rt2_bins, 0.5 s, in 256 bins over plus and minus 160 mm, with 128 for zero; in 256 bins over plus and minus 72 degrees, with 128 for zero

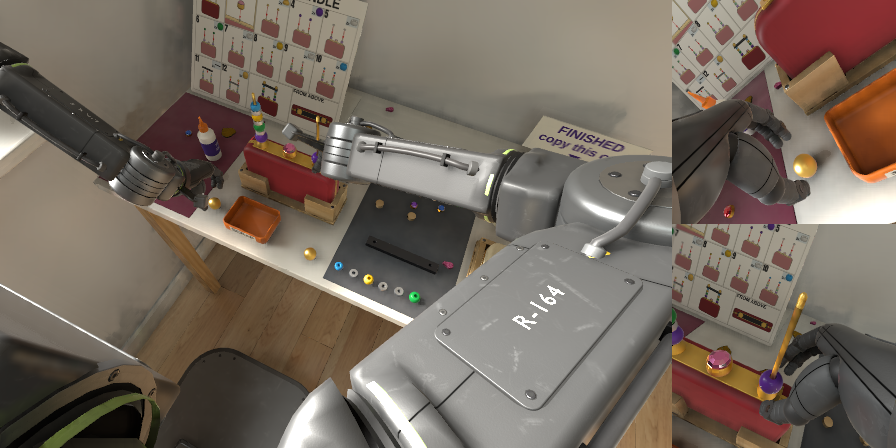R 530 -42 155, 0 42 -91, 100 -1 0, 37, tips 13 14 105, 20 64 105, 5 64 105, -8 34 56, -18 33 50. L 426 166 41, -1 0 -100, -99 -17 1, 45, tips 13 -11 104, 20 -68 105, 6 -68 105, -8 -34 55, -18 -33 50. Base. Camera 149 -220 644, 47 17 -87, 41 -91 4

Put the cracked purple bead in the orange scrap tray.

0 128 129 128 128 128 128 147 128 130 128 128 126 128 128 126 128 128 128 127 128 128 128 128 128 128 128 128 128 112 128 128 128 128 128 128 128 128 128 128 128 128 128 128 128 128 128 128
